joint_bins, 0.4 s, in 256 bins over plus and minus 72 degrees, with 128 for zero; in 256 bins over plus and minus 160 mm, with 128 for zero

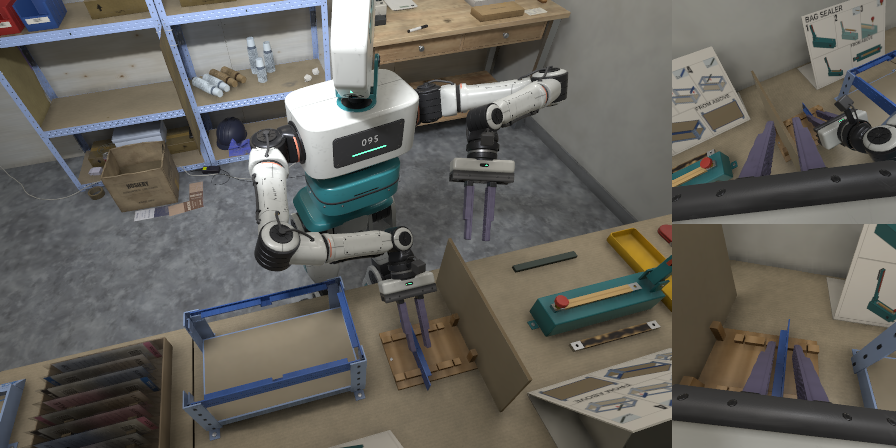R joints 89 19 -110 106 -146 84 110, 572 -76 919, 75 -14 -64, -18 -98 0, 28. L joints 113 54 -89 129 -105 62 53, 488 92 1153, 66 -40 -64, -52 -86 1, 28. Torso joints 373. Base. Camera 877 -399 1835, -61 25 -75, 41 91 -4

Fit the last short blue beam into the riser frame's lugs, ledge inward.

121 127 124 123 121 125 131 55 128 128 128 128 128 128 128 56 128 128 128 128
